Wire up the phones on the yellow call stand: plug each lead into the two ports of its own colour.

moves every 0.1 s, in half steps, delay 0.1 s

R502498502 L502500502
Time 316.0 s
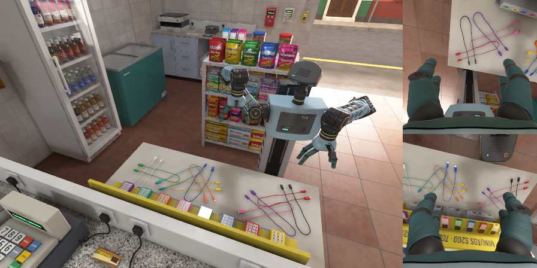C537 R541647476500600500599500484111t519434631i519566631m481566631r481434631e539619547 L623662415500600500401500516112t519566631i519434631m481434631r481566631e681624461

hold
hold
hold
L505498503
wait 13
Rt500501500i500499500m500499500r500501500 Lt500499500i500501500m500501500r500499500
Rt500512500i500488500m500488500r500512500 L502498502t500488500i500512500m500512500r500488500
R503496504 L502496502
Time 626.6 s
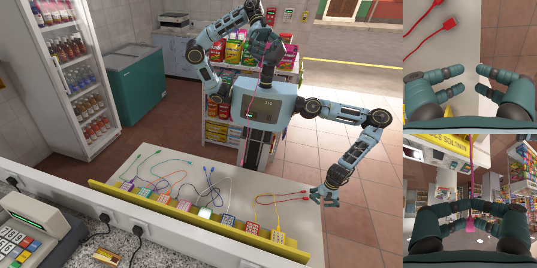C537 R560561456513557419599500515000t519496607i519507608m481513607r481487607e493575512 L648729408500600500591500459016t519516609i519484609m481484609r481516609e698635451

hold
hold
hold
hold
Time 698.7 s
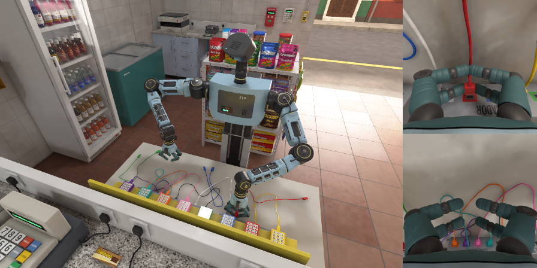C537 R454729488500600500594500465016t519483609i519516609m481517609r481483609e429640552 L544749406494598481593499463000t519504607i519494608m481487607r481513607e618672437

hold
hold
hold
hold
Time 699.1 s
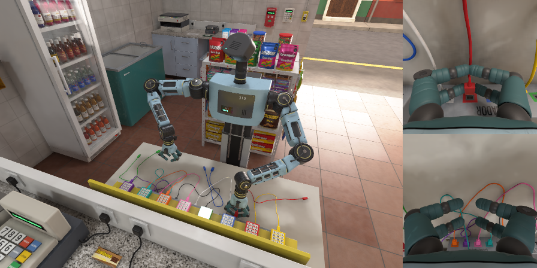C537 R454729488501600500594500465016t519483609i519516609m481517609r481483609e429641552 L544749406494598481593499463000t519504607i519494608m481487607r481513607e618672437

hold
hold
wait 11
L505480507
L509464519
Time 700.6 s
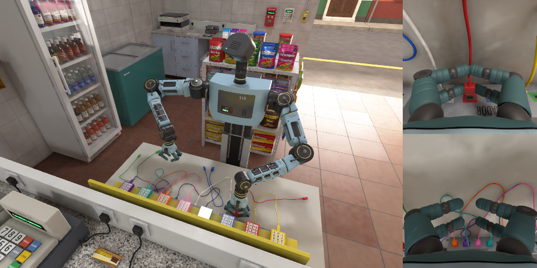C537 R454729488501600500594500465016t519483609i519516609m481517609r481483609e429641552 L544749406494598481593499463000t519504607i519494608m481487607r481513607e618672437

L521456549e538482499
L533462583502500500500e550484505
L547482615513500496500
L554506632527498491500
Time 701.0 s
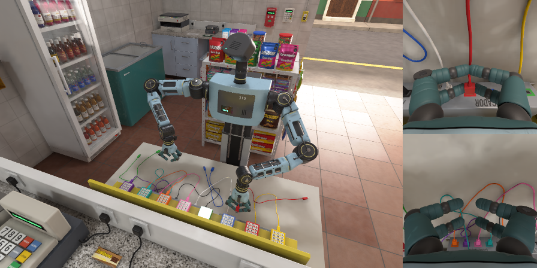C537 R454729488501600500594500465016t519483609i519516609m481517609r481483609e429640552 L547743414494598481593499463000t519504607i519494608m481487607r481513607e625670438

L548538617533498490500
L537566591531498490500
L522572555521500494500
L513564526
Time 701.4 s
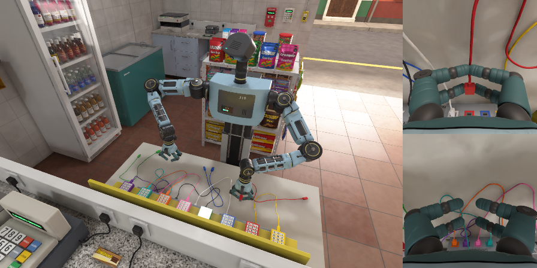C537 R454729488501600500594500465016t519483609i519516609m481517609r481483609e429640552 L555749432499600497593500464000t519504607i519494608m481487607r481513607e628673441

L506540511
L503522504
hold
hold
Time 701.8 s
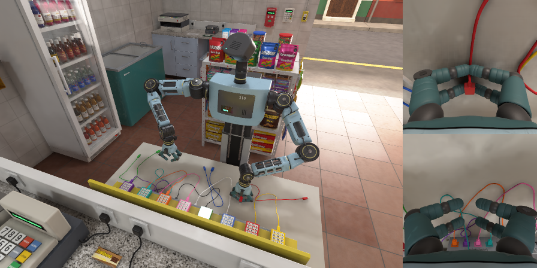C537 R454729488500600500594500465016t519483609i519516609m481517609r481483609e429640552 L556755434500600500593500464000t519504607i519494608m481487607r481513607e627675442

hold
L502498502
L503490504t500492491i500515484m500517485r500483485
L505476507t500505498i500500496m500504496r500496496
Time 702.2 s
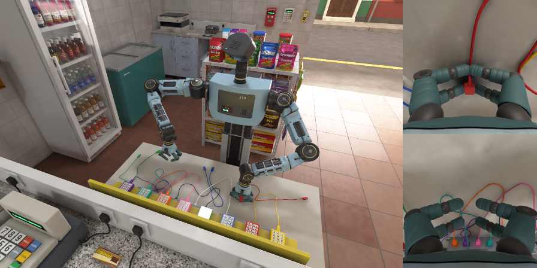C537 R454730488501600500594500465016t519483609i519516609m481517609r481483609e429641552 L556755434500600500593500464000t519504607i519494608m481487607r481513607e628674442

L506462513t500515501i500487500m500494501r500506501
L506466513t500516503i500484502m500492502r500508502
L506476511t500513503i500483503m500492502r500508502
Lt500505501i500491501m500495501
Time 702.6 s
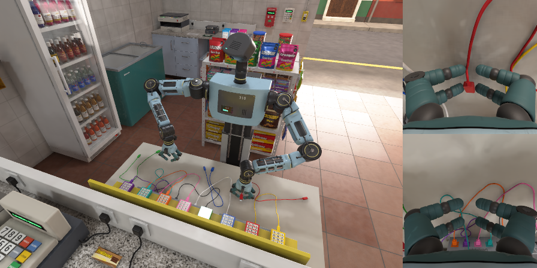C537 R454729488501600500594500465016t519483609i519516609m481517609r481483609e429640552 L556750436499600500593500464019t519518609i519483608m481482608r481518608e629673442

L503496504i500498500m500499500r500502500
Li500501500
Lm500501500r500499500
hold
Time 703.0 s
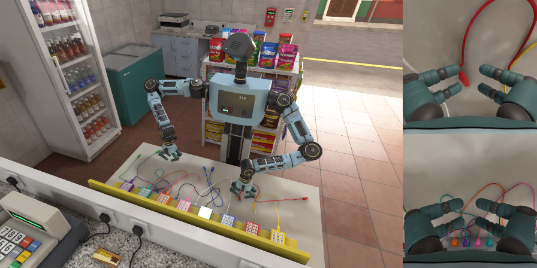C537 R454729488501600500594500465016t519483609i519516609m481517609r481483609e429640552 L556750436500600500593500464026t519521609i519479609m481479609r481521609e630673442

hold
hold
L483498507500470500500
L466500512500440500500
L462510515500424498500
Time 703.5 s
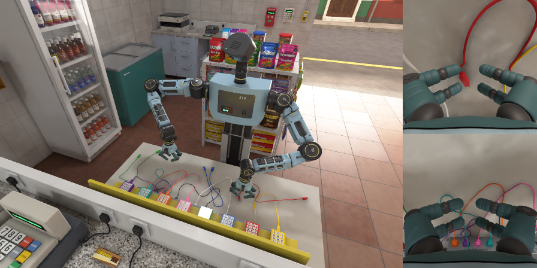C537 R454729488500600500594500465016t519483609i519516609m481517609r481483609e429640552 L554750437500600500597500476026t519521609i519479609m481479609r481521609e628674442

L469518510500428500500e467526508
L479518506500450500500
L480510502
L482504499
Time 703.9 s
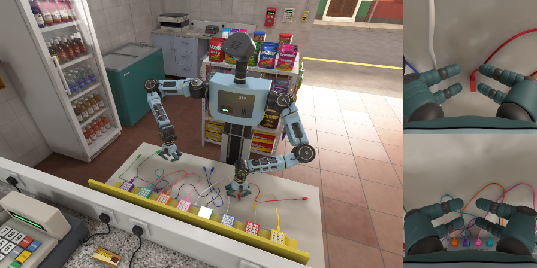C537 R454729488501600500594500465016t519483609i519516609m481517609r481483609e429640552 L550752438500600500600500507026t519521609i519479609m481479609r481521609e624677443

L482498499
L491486504
L502474510500500500500
L510474512
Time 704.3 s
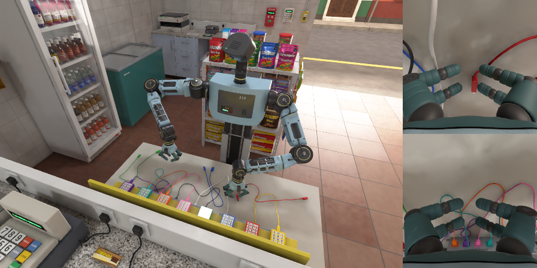C537 R454729488501600500594500465016t519483609i519516609m481517609r481483609e429640552 L547751439500600500600500509026t519521609i519479609m481479609r481521609e622678443

L512482510
hold
hold
hold
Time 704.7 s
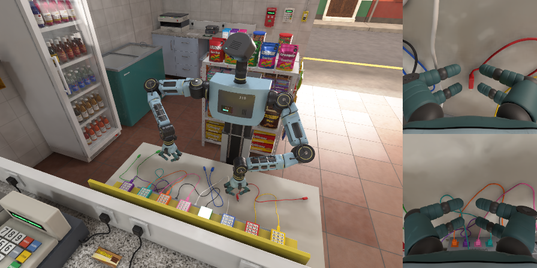C537 R454729488501600500594500465016t519483609i519516609m481517609r481483609e429640552 L548749440500600500600500509026t519521609i519479609m481479609r481521609e623677443

R521498490500498500500t500498500i500503501m500502500r500498500 L506478501500504500500t500502500i500498500m500498500r500502500
R542498476500496500500 L514454499500510500500
R571498457500490500500t500498500i500503500e490514423 L540428495500518500500
R595498440500486500500 L570416491500528500500
R615498428500480500500 L607410485500538500500
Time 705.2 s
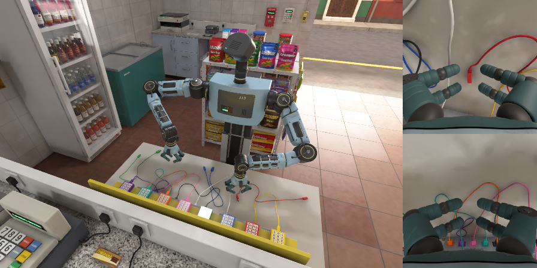C537 R461730484501600500595499468021t519481609i519519609m481518609r481481609e427643542 L552741439500600500600500503029t519523609i519477609m481478609r481522609e629673442

R630498420500476500500 L631412482500544500500
R637498416498472500500 L647416480500548500500
R639498416498472500500 L651418481500546500500
R639498416498470500500e564530346 L643424482502538498500
